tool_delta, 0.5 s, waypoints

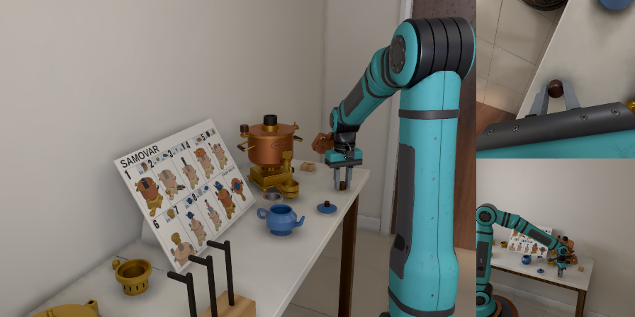R 327 544 1233, 1 100 0, -98 1 -20, 27. Camera 564, -1 33 94, 100 4 0

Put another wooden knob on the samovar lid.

R505488446500500471496
